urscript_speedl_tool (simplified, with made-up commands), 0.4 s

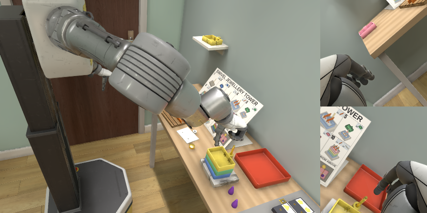R 286 544 568, 1 100 3, 96 -2 29, 48, tips 11 7 134, 16 97 136, 7 47 80, -11 44 71. L -266 717 1184, 11 99 9, -95 13 -28, 104, tips 9 10 133, 25 -112 135, 7 -113 135, -11 -113 131. Base. Camera 1550, 4 58 81, 100 -6 0

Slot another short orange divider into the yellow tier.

right: speedl(in_tool([0.205, -0.016, -0.104, -0.06, -0.02, -0.09]), a=5)
right: rq_move(191)
right: set_thumb([0.005, 0.028, 0.000])
right: set_index([0.000, -0.035, 0.000])
right: set_middle([0.000, 0.000, 0.000])
right: set_ring([0.000, 0.000, 0.000])
left: speedl(in_tool([0.000, 0.000, 0.000, 0.00, 0.00, 0.00]), a=5)
left: rq_move(0)
left: set_thumb([0.000, 0.000, 0.000])
left: set_index([0.000, 0.000, 0.000])
left: set_middle([0.000, 0.000, 0.000])
left: set_ring([0.000, 0.000, 0.000])
set_base([0.000, 0.000, 0.000])
